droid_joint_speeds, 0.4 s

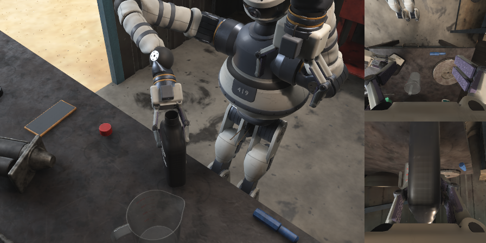R joints 127 39 70 117 -113 -29 52, 451 15 130, 55 66 -51, -76 65 0, 57. L joints 169 -15 -36 57 25 -115 -21, 332 234 346, 0 0 -100, 0 100 0, 120. Torso joints 443. Camera 886 434 793, -53 -47 -70, -66 75 -1

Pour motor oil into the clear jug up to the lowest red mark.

[0.27, -0.33, -0.08, -0.66, 0.80, -0.08, -0.79, 0.60, -0.01, 0.00, 0.00, -0.01, 0.00, 0.00, 0.00, 0.00, 0.000]
